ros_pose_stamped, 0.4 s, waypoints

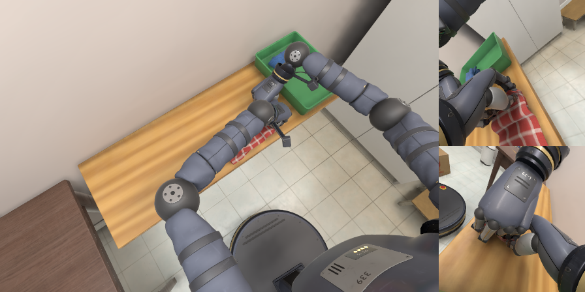R 582 -137 28, -6 1 -100, -12 99 1, 0, tips 17 43 123, 23 56 125, 6 53 123, -10 43 56, -22 42 51. L 513 -142 29, 6 1 -100, -12 99 0, 0, tips 16 -43 122, 23 -55 125, 6 -53 124, -10 -43 56, -22 -42 51. Base. Camera 303 191 751, 31 -16 -94, -48 -88 -1
right_pose: {position: {x: 0.5821, y: -0.1374, z: 0.0285}, orientation: {x: 0.058, y: -0.998, z: -0.004, w: 0.031}}
right_gripper: {position: 0.0000}
right_thumb: {thumb_x: 0.0169, thumb_y: 0.0433, thumb_z: 0.1227}
right_index: {index_x: 0.0231, index_y: 0.0555, index_z: 0.1252}
right_middle: {middle_x: 0.0056, middle_y: 0.0530, middle_z: 0.1234}
right_ring: {ring_x: -0.0101, ring_y: 0.0428, ring_z: 0.0558}
right_little: {little_x: -0.0222, little_y: 0.0420, little_z: 0.0513}
left_pose: {position: {x: 0.5132, y: -0.1418, z: 0.0286}, orientation: {x: -0.059, y: 0.998, z: 0.001, w: 0.030}}
left_gripper: {position: 0.0000}
left_thumb: {thumb_x: 0.0159, thumb_y: -0.0431, thumb_z: 0.1224}
left_index: {index_x: 0.0234, index_y: -0.0551, index_z: 0.1247}
left_middle: {middle_x: 0.0062, middle_y: -0.0534, middle_z: 0.1240}
left_ring: {ring_x: -0.0103, ring_y: -0.0427, ring_z: 0.0560}
left_little: {little_x: -0.0223, little_y: -0.0418, little_z: 0.0508}
base: {forward: 0.0000, left: 0.0000, turn_left: 0.000}

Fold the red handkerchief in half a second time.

right_pose: {position: {x: 0.5764, y: -0.0991, z: 0.0604}, orientation: {x: 0.058, y: -0.998, z: 0.001, w: 0.028}}
right_thumb: {thumb_x: 0.0189, thumb_y: 0.0659, thumb_z: 0.1116}
right_index: {index_x: 0.0206, index_y: 0.0424, index_z: 0.1199}
right_middle: {middle_x: 0.0057, middle_y: 0.0430, middle_z: 0.1183}
right_ring: {ring_x: -0.0102, ring_y: 0.0429, ring_z: 0.0554}
right_little: {little_x: -0.0218, little_y: 0.0421, little_z: 0.0514}
left_pose: {position: {x: 0.5072, y: -0.1046, z: 0.0604}, orientation: {x: -0.059, y: 0.998, z: 0.001, w: 0.030}}
left_thumb: {thumb_x: 0.0178, thumb_y: -0.0636, thumb_z: 0.1126}
left_index: {index_x: 0.0214, index_y: -0.0438, index_z: 0.1198}
left_middle: {middle_x: 0.0050, middle_y: -0.0432, middle_z: 0.1183}
left_ring: {ring_x: -0.0104, ring_y: -0.0429, ring_z: 0.0558}
left_little: {little_x: -0.0218, little_y: -0.0419, little_z: 0.0516}
base: {forward: 0.0000, left: 0.0000, turn_left: -0.001}
